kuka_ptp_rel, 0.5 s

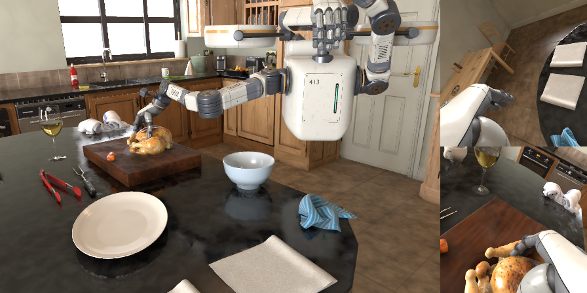R joints 74 45 97 96 -57 -62 -13, 28 -690 122, 20 -16 -97, -61 -79 0, 73, tips 19 2 126, 21 86 125, 3 96 125, -16 135 108, -36 121 88. L joints 141 -6 -90 50 102 -98 57, 433 -80 477, 0 0 -100, -100 0 0, 96, tips 15 12 123, 21 -106 124, 4 -106 125, -13 -107 122, -28 -104 102. Torso joints 647. Camera 1382 -249 511, -95 -9 -31, -9 100 -2

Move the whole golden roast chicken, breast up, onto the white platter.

R: PTP_REL {A1 -0.31, A2 1.02, A3 1.94, A4 8.51, A5 2.74, A6 -2.27, A7 -6.27}
R: GRIP(55.5)
R: SET_thumb({thumb_x -0.4, thumb_y 15.3, thumb_z -1.4})
R: SET_index({index_x -1.4, index_y -8.2, index_z 0.0})
R: SET_middle({middle_x 2.0, middle_y -14.1, middle_z -1.6})
R: SET_ring({ring_x -0.1, ring_y 0.0, ring_z 0.0})
L: PTP_REL {A1 0.06, A2 0.12, A3 0.04, A4 0.21, A5 0.02, A6 -0.02, A7 0.11}
